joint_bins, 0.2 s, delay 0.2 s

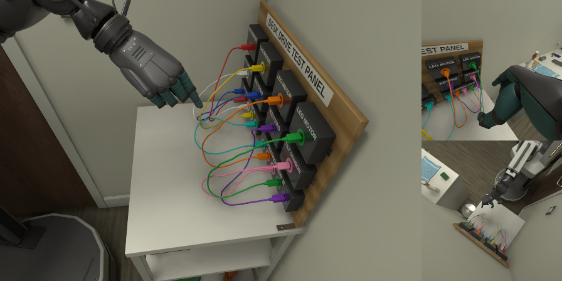R joints -21 99 16 -22 -59 73, 661 192 363, 29 37 -88, 79 -61 0, 43, tips 15 5 122, 15 90 122, 6 36 86, -8 31 78, -18 32 70. Torso joints 710. Base. Camera 758 -191 644, -7 69 -72, 99 13 2

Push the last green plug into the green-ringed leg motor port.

done
